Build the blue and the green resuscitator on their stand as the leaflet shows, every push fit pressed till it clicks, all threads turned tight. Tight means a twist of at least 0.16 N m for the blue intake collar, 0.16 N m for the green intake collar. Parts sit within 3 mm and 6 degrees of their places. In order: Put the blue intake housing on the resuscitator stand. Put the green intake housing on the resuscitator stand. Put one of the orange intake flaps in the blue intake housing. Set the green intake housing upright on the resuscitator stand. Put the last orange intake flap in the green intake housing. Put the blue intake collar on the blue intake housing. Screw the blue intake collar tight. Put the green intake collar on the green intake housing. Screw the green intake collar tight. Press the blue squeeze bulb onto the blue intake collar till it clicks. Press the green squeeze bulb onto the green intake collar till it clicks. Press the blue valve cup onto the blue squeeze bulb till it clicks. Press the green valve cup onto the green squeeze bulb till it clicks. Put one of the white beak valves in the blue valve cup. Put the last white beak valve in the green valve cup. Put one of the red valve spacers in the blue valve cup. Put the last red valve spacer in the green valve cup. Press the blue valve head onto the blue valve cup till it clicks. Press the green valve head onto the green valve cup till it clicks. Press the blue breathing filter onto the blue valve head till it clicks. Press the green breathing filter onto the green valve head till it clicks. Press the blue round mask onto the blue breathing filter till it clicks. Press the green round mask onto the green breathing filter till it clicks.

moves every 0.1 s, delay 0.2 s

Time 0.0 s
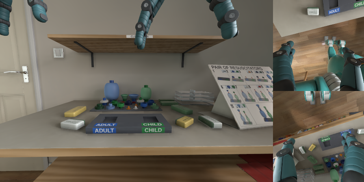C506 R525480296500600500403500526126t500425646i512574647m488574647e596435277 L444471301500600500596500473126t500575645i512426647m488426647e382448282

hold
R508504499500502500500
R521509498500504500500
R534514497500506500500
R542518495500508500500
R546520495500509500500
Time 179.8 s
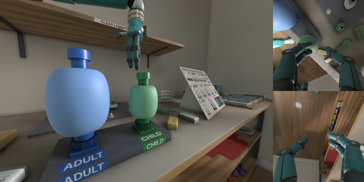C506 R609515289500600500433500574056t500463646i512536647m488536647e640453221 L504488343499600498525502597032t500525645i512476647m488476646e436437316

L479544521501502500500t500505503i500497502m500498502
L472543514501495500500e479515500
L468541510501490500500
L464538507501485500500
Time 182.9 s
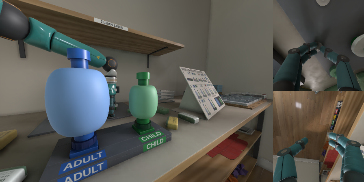C506 R609515289500600500433500574056t500463646i512536647m488536647e640453221 L475541360500600500503500600006t500512646i512489647m488490647e417461318

Lt500493497i500504498m500502498
Lt500491497i500505498m500503498
Lm500504498
L500500500
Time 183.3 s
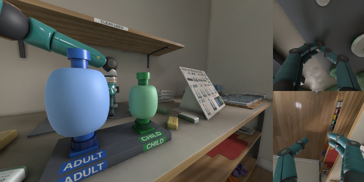C506 R609515289500600500433500574056t500463646i512536647m488536647e640453221 L475541360500600500503500600004t500512645i512490647m488491647e417461318

hold
Li500505498
hold
L500499500
L500493500
Re500501500 L498485499499501500500e498490497
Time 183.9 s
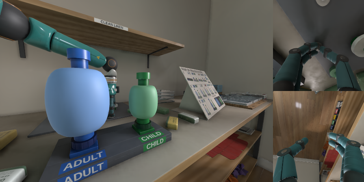C506 R609515289500600500433500574056t500463646i512536647m488536647e640453221 L475541360500600500503500600003t500511645i512490647m488491646e417461318

L491477493499504500500
L482472485500506500500
L473471478500506500500
L469472472500503500500
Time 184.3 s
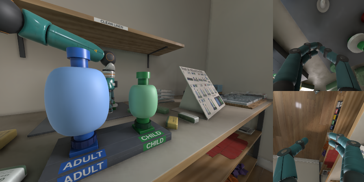C506 R609515289500600500433499574056t500463646i512536647m488536647e640452221 L472533358500600499507501600003t500511645i512490647m488491646e415457316

L471471468500494500500
L476467467499485500500
L482463468499478500500
L488460469499474500500
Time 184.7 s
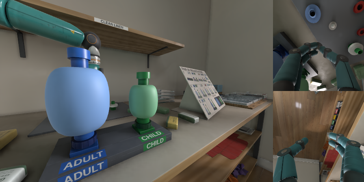C506 R609515289500600500433499574056t500463646i512536647m488536647e640452221 L460520345500600500504500600003t500511645i512490647m488491646e400451305

L496457470499474500500
L502456472499476500500e494487487
L509455475499480500500e501485494
L515455477499485500500
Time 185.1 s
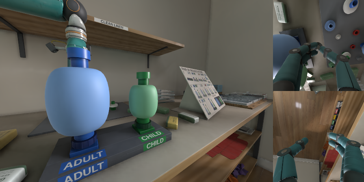C506 R609515289500600500433499574056t500463646i512536647m488536647e640452221 L455502332500600500467500594003t500511645i512490647m488491646e391447295

L521457478499488500500
L526460478499489500500
L531468475500489500500
L533479473500489500500e523480509
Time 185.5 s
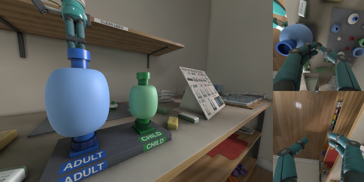C506 R609515289500600500433500574056t500463646i512536647m488536647e640453221 L463483322500600500446500584003t500511645i512490647m488491646e393440294

L529493475499489500500
L522504480499490500500
L512506489500494500500
L504503496500498499500
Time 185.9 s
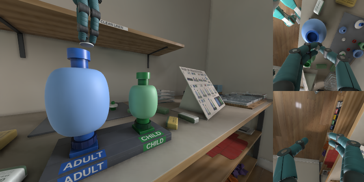C506 R609515289500600500433500574056t500463646i512536647m488536647e640453221 L475476310500600500433500574003t500511645i512490647m488491646e402433298

L501500499
L500500500
hold
hold
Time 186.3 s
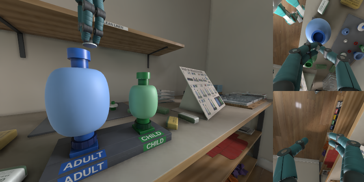C506 R609515289500600500433500574056t500463646i512536647m488536647e640453221 L478477308500600500430500572003t500511645i512490647m488491646e404432299

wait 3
L493502493
L486505488
L488509490
L495511495
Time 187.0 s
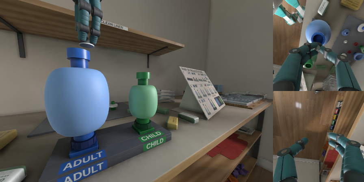C506 R609515289500600500433499574056t500463646i512536647m488536647e640452221 L475477306500600500430500572003t500511645i512490647m488491646e403432298

L499507498
hold
L500500500
hold
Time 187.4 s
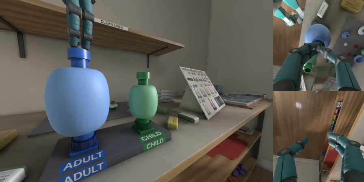C506 R609515289500600500433500574056t500463646i512536647m488536647e640453221 L473481304501600500430500572003t500511645i512490647m488491646e399434296

hold
hold
hold
L500500501
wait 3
Lt500497499i500503499m500502499
Lt500501500i500501500m500501500
Lt500502500i500498500m500498500
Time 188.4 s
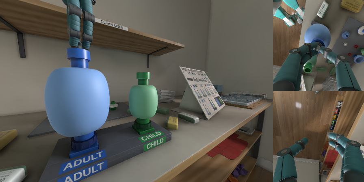C506 R609515289500600500433500574056t500463646i512536647m488536647e640453221 L473481305500600500430500572003t500511645i512490647m488491646e400434296

Lt500503500i500497500m500497500
Lt500503500i500496500m500496500
Lt500504500i500494500m500493500
Li500496500m500495500
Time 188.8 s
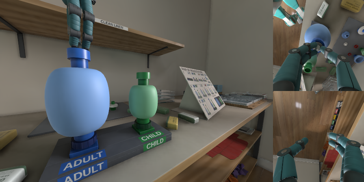C506 R609515289500600500433500574056t500463646i512536647m488536647e640453221 L473481305500600500431500572007t500513646i512488647m488490646e400434296

hold
Lt500501500
hold
hold
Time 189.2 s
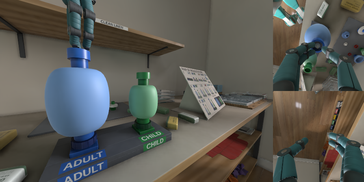C506 R609515289500600500433500574056t500463646i512536647m488536647e640453221 L473481305500600500431500572016t500517646i512483647m488484647e400434296

hold
L495492503t500505500i500495500m500495500
L489486507500503500500
L480489514500512500500
L473497521500521501500
L473509526500524501500m500499500
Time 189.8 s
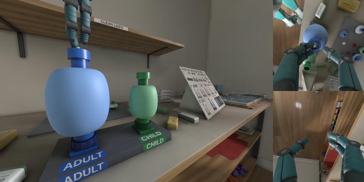C506 R609515289500600500433499574056t500463646i512536647m488536647e640453221 L470477307501600500434500575024t500521646i512480647m488480647e398434295

L476521528500523500500
L479533527500516500500
L481541526501508500500
L482545526501504501500
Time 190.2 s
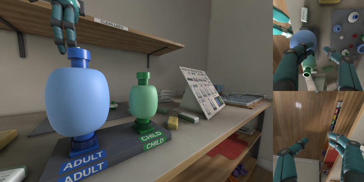C506 R609515289500600501433499574056t500463646i512536647m488536647e640453221 L459483318501600499462501593026t500522646i512478647m488479647e392440292

L483545527e495508498
L486544529501501500500
L488542532501501500500
L490540536500502500500
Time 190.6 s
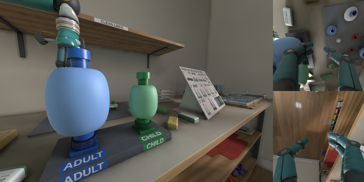C506 R609515289500600500433499574056t500463646i512536647m488536647e640452221 L451503330500600499467501595026t500522646i512478647m488479647e388446290

L492537539500502500500
L495533542501503500500
L497528544501505500500
L500521539501505500500
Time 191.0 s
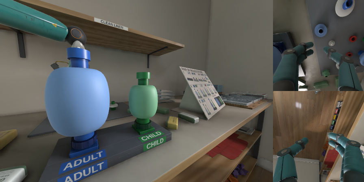C506 R609515289500600501433500574056t500463646i512536647m488536647e640452221 L447520347500600499470501595026t500522646i512478647m488479647e391450296

L502514531501504500500e518505517
L502506518
L501501506501501500500
hold
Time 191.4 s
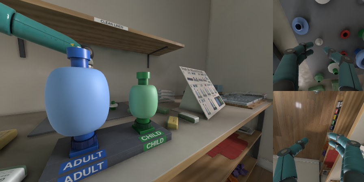C506 R609515289500600500433500574056t500463646i512536647m488536647e640452221 L447528361500600499476501597026t500522646i512478647m488479647e400454305

hold
hold
L501510500t500495500i500505500m500504500
L501520500i500506500m500505500
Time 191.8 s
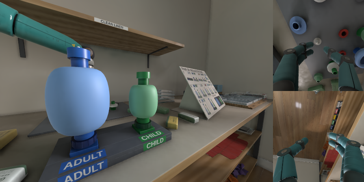C506 R609515289500600501433499574056t500463646i512536647m488536647e640452221 L447528363500600500477500597026t500522646i512478647m488479647e400454306

L500524500499500500500t500495500i500506500m500505500
L500521500t500497499i500502499m500502499
L500516500t500494498i500504498m500504499
L500511499t500499500i500501500m500502500
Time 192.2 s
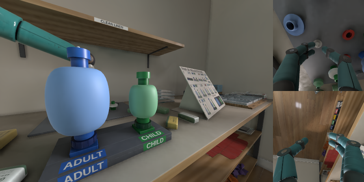C506 R609515289500600500433500574056t500463646i512536647m488536647e640452221 L447537363500600499477501597016t500517646i512484647m488483647e401456308

L500506499
hold
hold
L500500500t500496500i500504500m500504500
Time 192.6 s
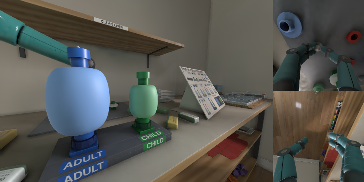C506 R609515289500600500433500574056t500463646i512536647m488536647e640452221 L447541362500600499477501597013t500515645i512485647m488485646e402458308

Lt500495500i500505500
Lt500495500i500505500m500505500
Lt500495500i500506500m500505500
Lt500501500i500501500m500505500
Lm500505500
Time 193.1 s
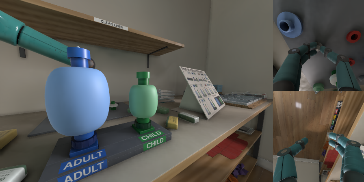C506 R609515289500600500433500574056t500463646i512536647m488536647e640452221 L447541362500600499477501597006t500512646i512488647m488489647e402458308

Lt500497499i500503499m500501499
Lt500492497i500505498m500502498
Li500506498m500503498
Lt500494498m500505498
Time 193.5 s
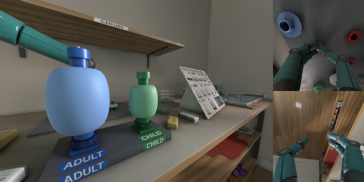C506 R609515289500600500433500574056t500463646i512536647m488536647e640452221 L447541362500600499477501597005t500513646i512489647m488492647e402458308

hold
hold
L500493500t500494498
L500484497
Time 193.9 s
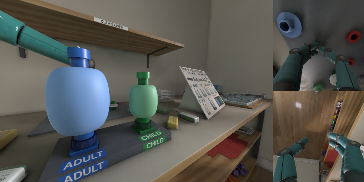C506 R609515289500600500433500574056t500463646i512536647m488536647e640452221 L447541362500600499477501597003t500511646i512490647m488491646e402458308

L501474488i500506498
L501467477
L502464468500499500500
L503465462t500493497
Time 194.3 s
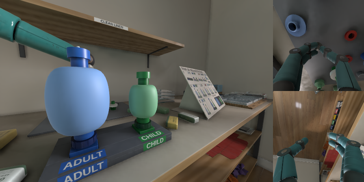C506 R609515289500600500433500574056t500463646i512536647m488536647e640452221 L447534360500600499477501597003t500511646i512490647m488491646e400456306

L504466461t500492497i500507497m500505498e484487479
L505465461499501500500e487486480
L507463463499502500500
L509461466499503500500
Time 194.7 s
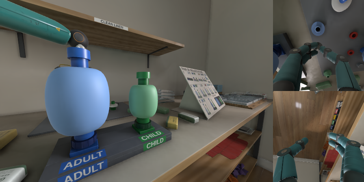C506 R609515289500600500433499574056t500463646i512536647m488536647e640452221 L448519345500600500476500597003t500511646i512490647m488491646e392450297

L512459470499505500500
L515457474499506500500
L519456479499506500500
L523457482499507500500
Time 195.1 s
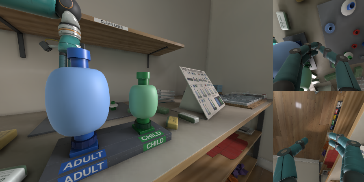C506 R609515289500600500433500574056t500463646i512536647m488536647e640453221 L452501329500600500481500598002t500511646i512491647m488491646e388446291

L529460486500507500500
L536464489500507500500e528479517
L543472491499505500500e535478520
L548481494500503500500e539480521
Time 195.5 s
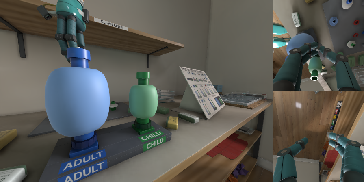C506 R609515289500600500433500574056t500463646i512536647m488536647e640452221 L462482321500600500491500600002t500511646i512491647m488491646e394440295

L551493498500502500500e541485521
L552502501e544489520
L551509505
L550514508501501499500
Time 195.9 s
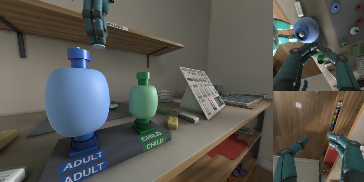C506 R609515289500600500433500574056t500463646i512536647m488536647e640453221 L483474318499600500497500600002t500511646i512491647m488491646e412431304

L548520510500502499500
L544522512500502500500
L536520511501502500500
L526516509501502499500
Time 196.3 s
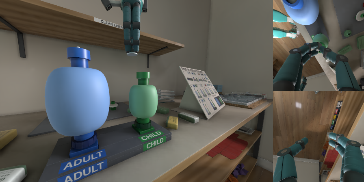C506 R609515289500600500433500574056t500463646i512536647m488536647e640452221 L505479321500600499499501600002t500511646i512491647m488491646e432430312

L514509505
L504503502
hold
L500500500
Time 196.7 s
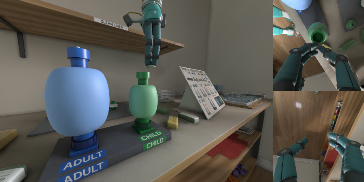C506 R609515289500600500433500574056t500463646i512536647m488536647e640452221 L517486325500600500501500600002t500511646i512491647m488491646e443433316

hold
hold
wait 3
L488502499
L479505499e479499497
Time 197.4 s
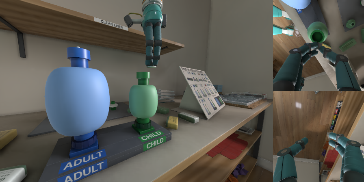C506 R609515289500600500433500574056t500463646i512536647m488536647e640452221 L517487325500600500501500600002t500511646i512491647m488491646e443433316

L483509500
L493510500
L499507500
hold
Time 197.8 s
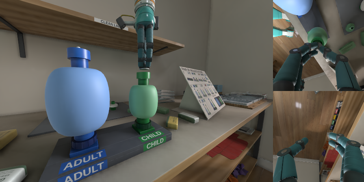C506 R609515289500600501433499574056t500463646i512536647m488536647e641452221 L511489325500600500501500600002t500511646i512491647m488491646e437434315

hold
L500500500
Li500506498
Lt500496498i500503499m500502499
Lt500502499i500497499m500496500
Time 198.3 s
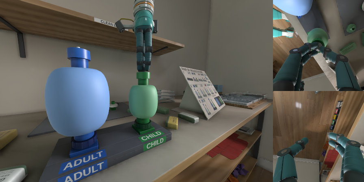C506 R609515289500600500433500574056t500463646i512536647m488536647e640452221 L511491325500600500501500600002t500511646i512491647m488491646e437434315

Lt500506499i500494499m500493500
Lt500507500i500493500m500493500
Li500494500m500493500
Li500497500m500497500
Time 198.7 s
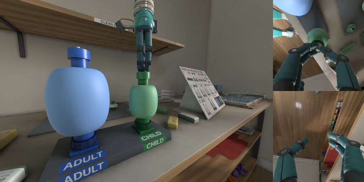C506 R609515289500600500433500574056t500463646i512536647m488536647e640452221 L511491325500600500501500600007t500513645i512488646m488488646e437434315

Lt500501500m500499500
hold
Li500501500
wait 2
L500487500
L500475500
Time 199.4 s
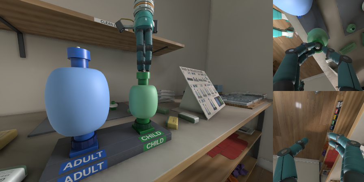C506 R609515289500600500433500574056t500463646i512536647m488536647e640452221 L511491325500600500501500600018t500518645i512483646m488483646e437434315

L500472499
L500476499
L500485500
hold
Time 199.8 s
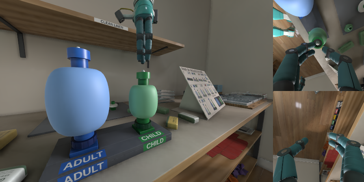C506 R609515289500600500433500574056t500463646i512536647m488536647e640452221 L511482325500600500501500600017t500518645i512484646m488483646e437431314

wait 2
L500500500t500502501i500497501m500498501
Lt500516505i500483505m500484505
Lt500536505i500466504m500467504
Lt500545501i500452500m500453500
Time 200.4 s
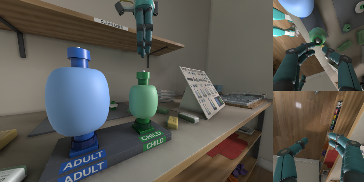C506 R609515289500600500433500574056t500463646i512536647m488536647e640453221 L511478325500600500501500600018t500518646i512483646m488483647e438430313

Lt500539496i500461496m500460496
Lt500524495i500473495m500473495
Lt500514496
hold
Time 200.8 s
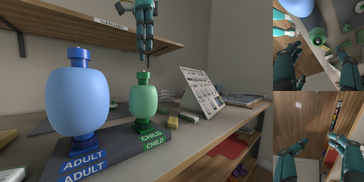C506 R609515289500600500433500574056t500463646i512536647m488536647e640452221 L511478325500600500501500600106t500562649i512439650m488439650e438430313

Lt500503499
L497502508500504500500t500491500i500508500m500508500
L491507521500512500500t500488500i500512500m500512500
L486515532500520500500t500489500i500511500m500511500
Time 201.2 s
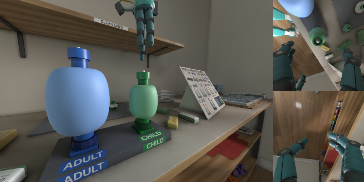C506 R609515289500600500433500574056t500463646i512536647m488536647e640452221 L511478325500600500501500600126t500576646i512426647m488427647e438430313

L483523538500526500500t500491499i500510499m500510499
L485532536500526500500t500493500i500511500m500511500
L488540531500521500500t500494500i500511500m500511500e494521508
L488543529501512501500t500494500i500512500m500512500e495518506
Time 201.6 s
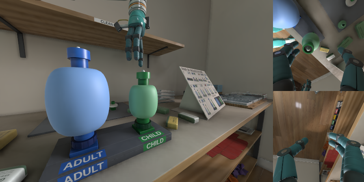C506 R609515289500600500433499574056t500463646i512536647m488536647e640452221 L506485337500600500529500596104t500562646i512440647m488440647e435437316

L487541531501503500500t500493499i500511496m500512496
L483537534500498500500t500493500i500512492m500512492
L479532537500496500500t500492500i500513485m500513485
L475528537501497500500t500491497i500512487m500511487
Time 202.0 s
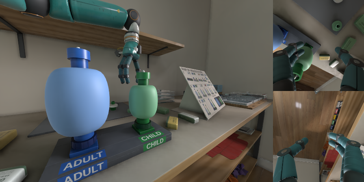C506 R609515289500600500433500574056t500463646i512536647m488536647e640453221 L500503351500600499547500588082t500554646i512455646m488455646e433446319

L471526536t500491493i500504493m500503493
L467524535501501500500t500491490i500503497m500503497
L465522533500504500500t500488486i500502499m500502499
L462520531500508500500t500489492i500501499m500501499
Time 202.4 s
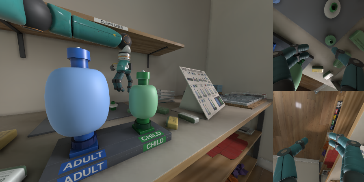C506 R609515289500600501433499574056t500463646i512536647m488536647e640452221 L489516368500600499544501590056t500543643i512469631m488469631e431454321

L461519529501510500500t500490499i500508497m500508497
L459518527501513500500t500503502i500501500m500501500
L457518525501515501500t500502498
L459515521500515501500t500501496
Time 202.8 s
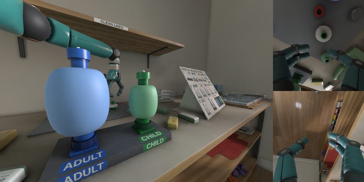C506 R609515289500600501433499574056t500463646i512536647m488536647e640452221 L473525382500600499553500585040t500529632i512472630m488472630e429461322

L467512516500514500500t500500498i500501500m500501500
L479507510501510500500t500492497i500508497m500508497
L490503504t500499499i500499500m500499500
hold
